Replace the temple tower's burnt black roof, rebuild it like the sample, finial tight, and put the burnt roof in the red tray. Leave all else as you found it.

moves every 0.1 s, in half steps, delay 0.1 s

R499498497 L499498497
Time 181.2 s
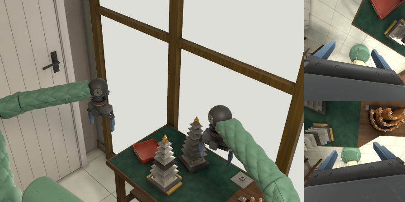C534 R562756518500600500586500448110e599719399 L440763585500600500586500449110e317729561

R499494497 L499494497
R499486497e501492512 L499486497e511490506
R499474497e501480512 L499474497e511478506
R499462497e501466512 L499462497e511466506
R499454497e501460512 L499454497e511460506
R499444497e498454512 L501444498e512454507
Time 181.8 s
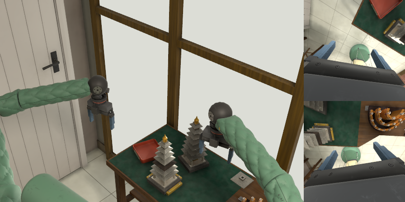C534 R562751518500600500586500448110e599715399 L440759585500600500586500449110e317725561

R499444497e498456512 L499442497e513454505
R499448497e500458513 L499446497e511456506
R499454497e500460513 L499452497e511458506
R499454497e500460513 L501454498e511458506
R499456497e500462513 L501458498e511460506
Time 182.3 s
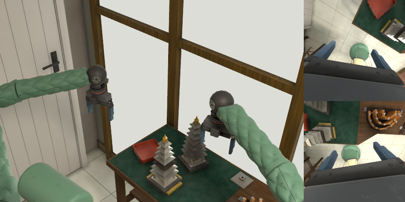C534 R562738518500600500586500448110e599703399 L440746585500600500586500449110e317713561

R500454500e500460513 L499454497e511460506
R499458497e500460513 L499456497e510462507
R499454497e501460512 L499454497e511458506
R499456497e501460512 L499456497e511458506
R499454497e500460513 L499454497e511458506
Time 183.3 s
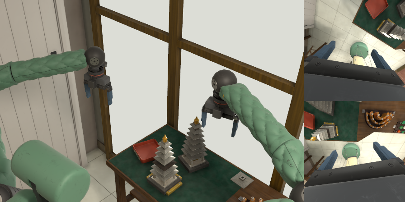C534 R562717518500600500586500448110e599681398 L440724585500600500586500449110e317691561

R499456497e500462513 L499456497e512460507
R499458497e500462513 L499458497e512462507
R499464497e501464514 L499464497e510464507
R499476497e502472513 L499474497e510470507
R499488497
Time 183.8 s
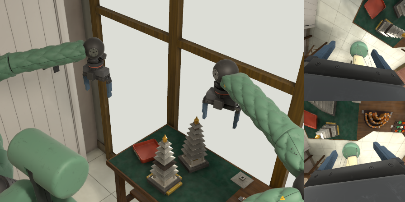C534 R562707518500600500586500448110e599671398 L440714585500600500586500449110e317681561

hold
hold
hold
hold
R495510502506494497478 L507500495500512500460
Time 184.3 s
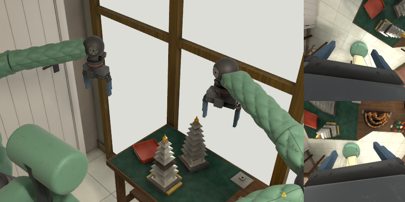C534 R562706519500600500586500448110e599669398 L440713585500600500586500449110e317679561

R489530508515486492500 L516504491500528500460
R481562519528474485500 L535514485500554500460
R472590531541464483500e523548487 L552520478500576500461e554508526
R464608538552458483500e527564478 L563528475500594500500e563508531
R459614539558454485500e531580471 L569528473501602498500e569512532
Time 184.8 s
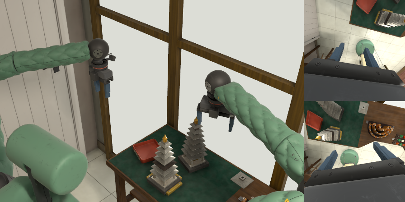C534 R558720524508597522594500467106e603678394 L448717582500600500557500418046e325680566

R454616539562450490500e532596469 L570532471501608498500e573520534
R452614540562450494500e532606469 L570532471500608500500e575522533
R447614540564450500500e528612472 L570530471500608500500e578522532
R445610536561452505500e523614478 L568530475501604498500e575524529
R448598529555456511500e516604486 L560528477501594498500e567524524
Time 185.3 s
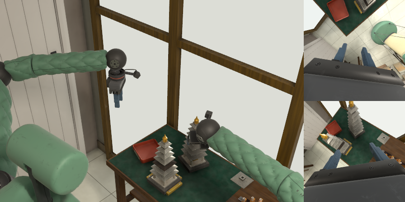C534 R547748534497575566600500505088e609698387 L464725576500600500474500403046e338684571

R453586525548460512500e510588498 L552524480500584500500e563524522
R456580522545462513500e509586509 L547520480500580500500e562522519
R456578519542464515500e506592519 L544520481500576500500e559524518
R459572517538468518500 L542520481501570498500e555526516
R458574519537468520500 L543522482501574498500e558526515
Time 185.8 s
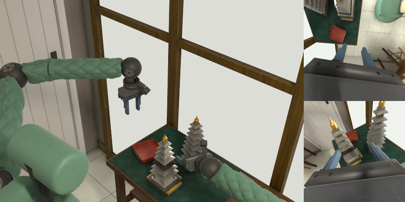C534 R535772541461537584591500542088e612727385 L480732570500600500412500453046e355689577

R456582519539464525500 L554526479500586500500e568530516
R457582518538462527500 L562528477500598500500e578532514
R468564510529470522500 L568532475498606499500e579532513
R479536505518482514500 L566530474498608499500
R488512501508492506500 L565530471500608500500
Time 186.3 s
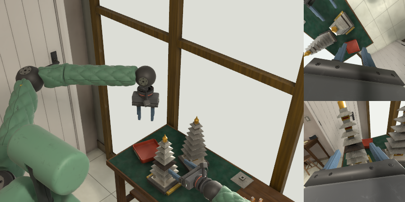C534 R526790545435505576576501565088e611744395 L494740565500600500403500525046e368694579

R492502498504498502500 L564528473501606498500e583538506
L561528476501600498500e573532503
L552524478501588498500e565530501
L538518484500562500500e552526500
R497496501 L520508492500536500500
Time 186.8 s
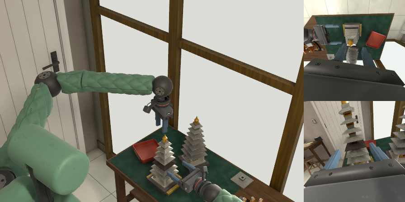C534 R525792545432500574574500568088e610746397 L510747559499600500458500591046e386701580

L506502497499516497500
L499498497499506497500
hold
hold
hold
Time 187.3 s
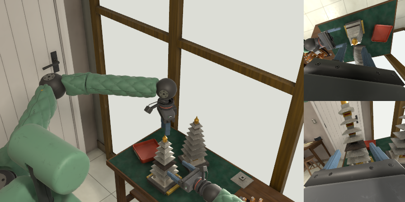C534 R525792545433500574574500567088e610746397 L513749558500600500474500597046e389703580

hold
R496496500 L496496500
L494494499
R496494500
hold
hold
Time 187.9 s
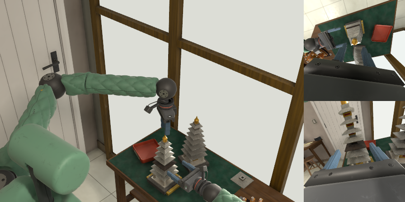C534 R525792545433500574574500567088e610746397 L513749558500600500474500597046e389703580

L498504499
L496514498
L496528500502500501500
L496536500
L498544499
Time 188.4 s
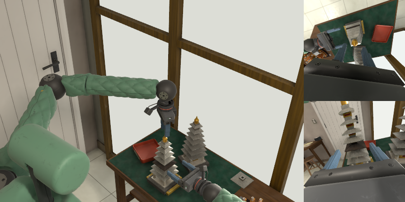C534 R525792545433500574574500567088e610746397 L513752558500600500474500597046e389704580

L498546499e510530503
L497538501e508522502
L496522500
L496508498
hold
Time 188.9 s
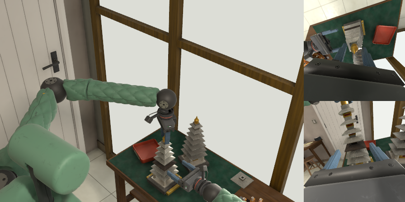C534 R525792545433500574574500567088e610746397 L513762558500600500474500597046e389709581

hold
L496498498500500500460
L496498498500500500460
L496496498500500500460
L498496499
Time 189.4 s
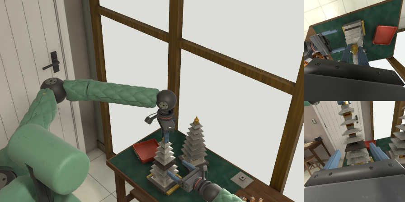C534 R525792545433500574574500567088e610746397 L513763558499600500474499597021e389709581

hold
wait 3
L498496499500454500500
L498496499500408500500e510498498
L496496498500386500500
L496496498501386498500e508490498
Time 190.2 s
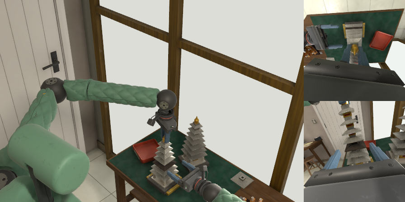C534 R525792545433500574574500567088e610746397 L513763558499600500446500584021e389709581

L496496498500382500500
L497496496500384500500e508490498
R496498498 L497496496500384500500
L497496496500384500500e508490498
L497496496500384500500
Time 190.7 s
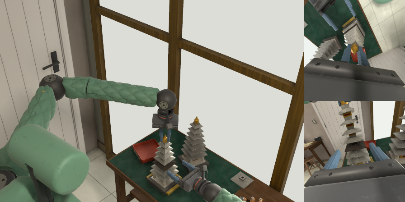C534 R525792545433500574574500567088e610746397 L513762558499600500401499488021e389704580

L499496497500382500500e508488498
L499496497500382500500
L498496499500384500500e511490497
L498496499500384500500
L500496500501386498500e509486496
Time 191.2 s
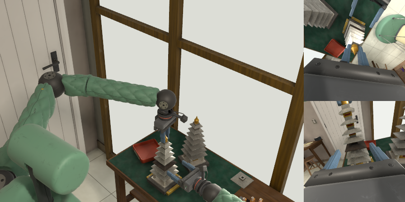C534 R524792545433500574574500567088e610746397 L513762558500600500451500413021e388700580

L501496498501384498500
L499496497501382498500e509484496
L499496497501384498500e509484496
L500496500501386498500e512484495
L500496500500384500500e510480494
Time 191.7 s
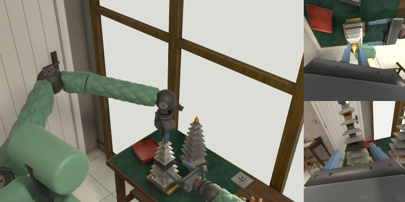C534 R525792545433500574574500567088e610746397 L513762558500600500549500413021e388695578

L500496500500382500500
L500496500501384498500e510482494
L498496499501382498500
L497496501501384498500e513482493
L497496501501384498500
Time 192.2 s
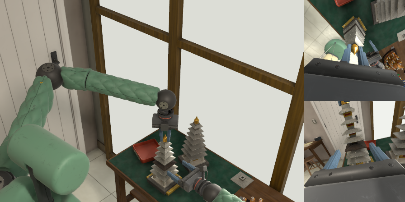C534 R525792545433500574574500567088e610746397 L513762558500600500600500497021e389688577

L497496501500388500512e516476491
L497496501500420500500
L497496501501464498500
hold
L496496500500504500500
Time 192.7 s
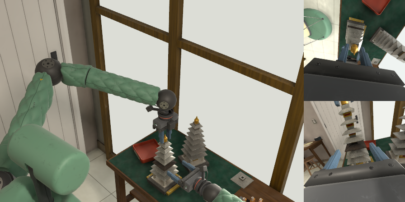C534 R525792545433500574574500567088e610746397 L513762558500600500574500567033e389682575

L496496498500538500500
L498496499500580500500e511530508
L498498499500608500500
L498496499500614500500e510538510
L496500498500614500500
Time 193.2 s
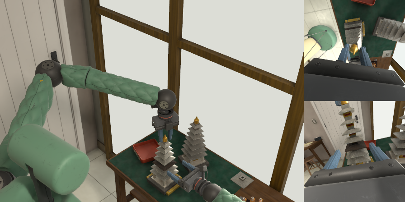C534 R525792545433500574574500567088e610746397 L513762558500600500596500527033e389686576

L496496498500614500500e507534508
L496498498500614500500
L496496498500616500500e510532507
L496498498500616500500
L498498499500614500500e511528506
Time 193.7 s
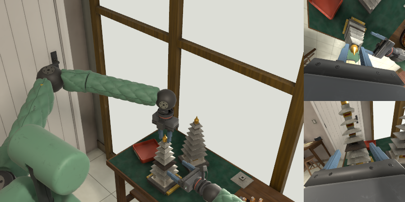C534 R525792545433500574574500567088e610746397 L513762558500600500573500432033e388693578

L497498501500616500500
L498496499500614500500e509526505
L496498498500614500500
L496496498500612500500e509526505
L496498500500614500500
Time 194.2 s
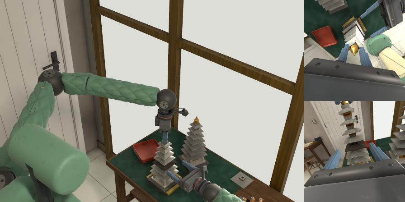C534 R525792545433500574574500567088e610746397 L513762558500600500480500402033e388699579

L497498501500616500500e510522503
L498498499500616500500
L496496498500616500500e510524503
L496498498500616500500
L496496498498614499500e512522502
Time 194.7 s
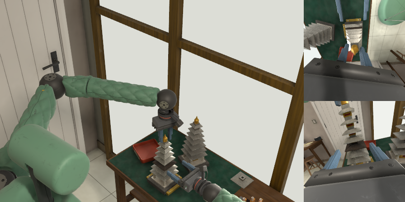C534 R525792545433500574574500567088e610746397 L513762558499600500406499465033e389703580

L496498498500616500500
L497496501501614498500e508520502
L497498501500616500500
L497496501500616500467e511520501
L496498498500588500500
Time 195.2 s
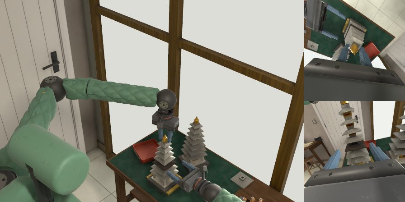C534 R525792545433500574574500567088e610746397 L513762558499600500421499561033e389707581

L496496498500542500500
hold
hold
hold
L496496498500454500500e507498499
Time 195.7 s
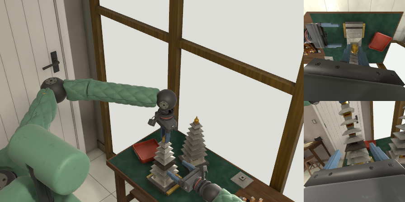C534 R525792545433500574574500567088e610746397 L513762558499600500450499587021e389709581

L496496498500410500500
L496496498500388500500e510496498
L496496498500384500500e510496498
L496496498500386500500e508490498
L497496496501388498500
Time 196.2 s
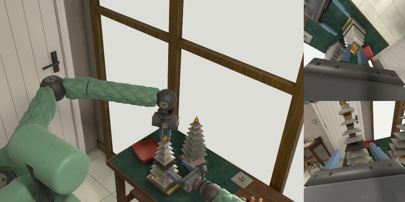C534 R525792545433500574574500567088e610746397 L513762558499600500403499524021e389706581

L497496496501384498500e508492498
L499496497500384500500
L499496497498386499500e511488497
L499496497500384500500
L498496499500384500500e508490498
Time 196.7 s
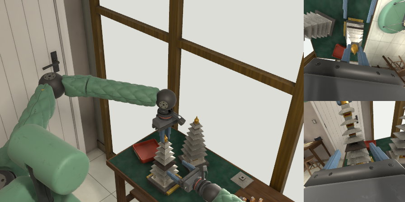C534 R524792545433500574574500567088e610746397 L513762558500600500429499430021e388702580

L498496499500386500500
L500496500501382498500e509486496
L501496498501382498500
L501496498501386498500e509484496
L500496500501388498500
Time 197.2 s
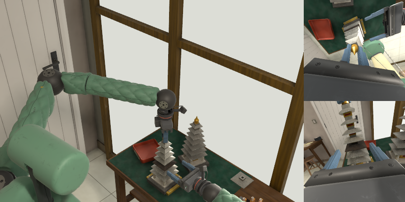C534 R524792545433500574574500567088e610746397 L513762558500600500532500405021e388696579

L500496500501386498500e512484495
L500496500501384498500
L498496499501382498500e513480493
L498496499501382498500
L497496501501384498500e514476491
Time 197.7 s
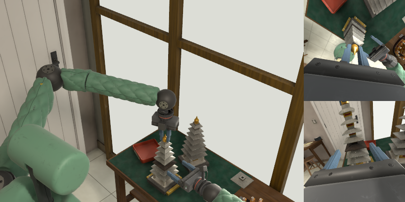C534 R525792545433500574574500567088e610746397 L513762558500600500598500478021e389690577

L499496502500386500500
L499496502500384500500e515480492
L497496501501388498512
L497496501501420498500
L497496501500464500500
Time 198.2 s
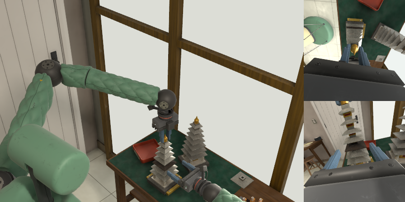C534 R525792545433500574574500567088e610746397 L513762558500600500579500561033e389684575

hold
L496496498500504500500e514502499
L496496498500538500500e510512503
L496496498500580500500
L496498500500608500500e508540511
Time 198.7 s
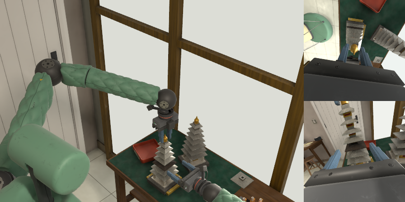C534 R525792545433500574574500567088e610746397 L513762558500600500584500554033e389683575

L497498501501614498500
L498498499501616498500e509536509
L496498498500616500500
L496498498500616500500e510530507
L498498499500616500500
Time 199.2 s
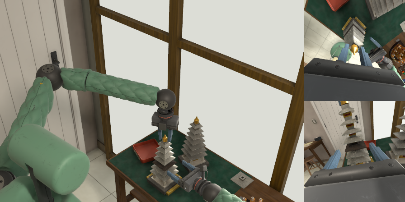C534 R525792545433500574574500567088e610746397 L513762558500600500591500458033e388690577

L498496499500616500500
L496498498500616500500e512534507
L496498500500612500500
L496498498500616500500e512524504
L498498499500614500500
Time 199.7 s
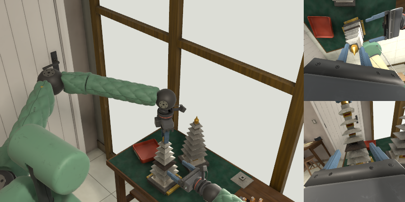C534 R525792545433500574574500567088e610746397 L513762558500600499512499401033e388697579

L498494499500616500500
L496498498500616500500e512528504
L496498500501614498500
L496496500501614498500e510522503
L496498498500616500500
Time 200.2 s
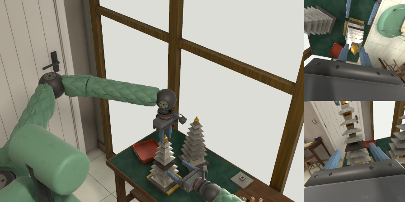C534 R525792545433500574574500567088e610746397 L513762558500600500421500438033e388702580

L498498499500616500500e512520502
L498498499500616500500
L497496501500614500500
L496498498500614500500e512524502
L496498498500614500500
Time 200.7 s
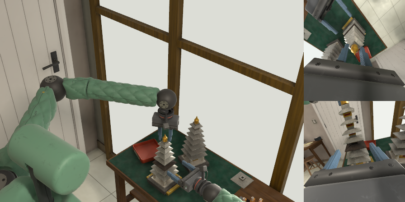C534 R525792545433500574574500567088e610746397 L513762558499600500406499535033e389706581

L496496498500614500467e511518501
L496498498500588500500
L498496499501544498500
hold
hold
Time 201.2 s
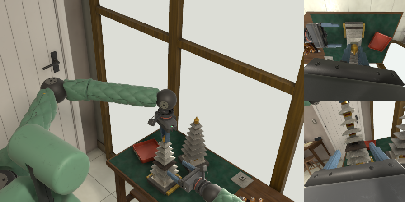C534 R524792545433500574574500567088e610746397 L513762558499600500450499587021e389709581

L498496499500472500500
L498496499500428500500e510496498
L498496499500396500500
L498496499500384500500e508490498
L498496499501386498500
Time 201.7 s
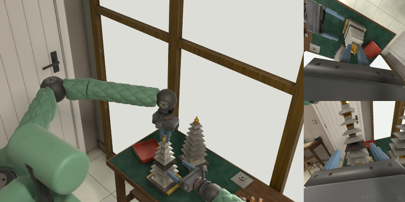C534 R524792545433500574574500567088e610746397 L513762558499600500409499541021e389707581

L498496499501384498500e508490498
L498496499500384500500
L498496499500384500500e508488498
L498496499501386498500
L498496499501384498500e506486497
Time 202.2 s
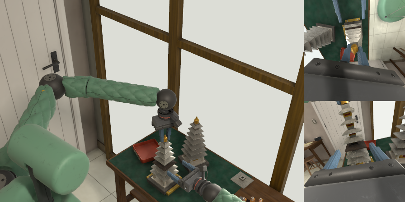C534 R524792545433500574574500567088e610746397 L513762558499600500412499453021e389704580

L498496499500384500500
L498496499500384500500e511490497
L498496499501384498500e511490497
L498496499501386498500e509484496
L500496500501386498500
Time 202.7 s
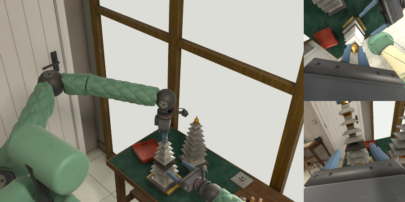C534 R525792545433500574574500567088e610746397 L513762558500600500503500400021e388698579

L500496500500384500500e512484495
L500496500500382500500
L498496499501386498500e510480494
L498496499501384498500
L498496499501384498500
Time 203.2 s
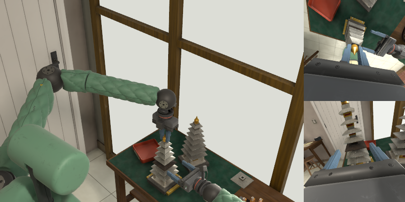C534 R525792545433500574574500567088e610746397 L513762558500600500582500442021e388693578

L499496502500386500500e513480493
L499496502500384500500
L498496499502384501500
L498496499503386499500e514480491
L497496501501406498512
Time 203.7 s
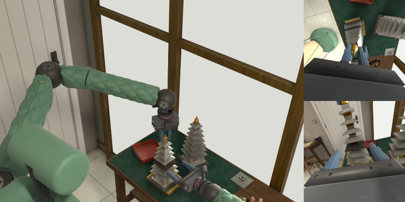C534 R525792545433500574574500567088e610746397 L513762558500600500592500539021e389686576

L497496501500446500500
hold
hold
hold
L496496498
hold
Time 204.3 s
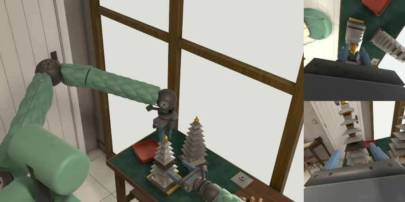C534 R525792545433500574574500567088e610746397 L513762558500600500574500567033e389683575

hold
L498498499501546498500e509516505
L498498499500590500500
L496498498500614500500
L496498500500614500500e508540511
